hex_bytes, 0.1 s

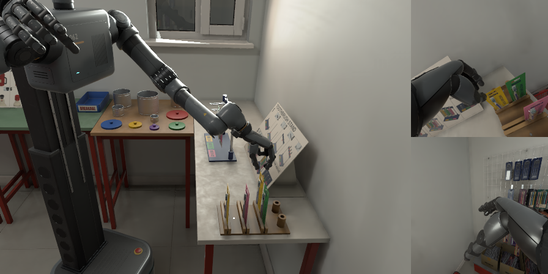R -264 101 562, 74 65 -15, 16 -39 -91, 96, tips 17 -13 122, 29 106 123, 6 107 125, -18 107 121. L 221 565 861, 10 98 -16, -99 10 -5, 17, tips 16 -31 124, 25 -65 125, 6 -63 125, -13 -40 67. Base. Camera 772, 1 47 88, 100 -3 0

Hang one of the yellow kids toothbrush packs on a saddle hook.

8008008008008008000008008008008008008008008008008008008007F180785B800800800F138007EE7FA7FF80D8018008157FA800800800800800800
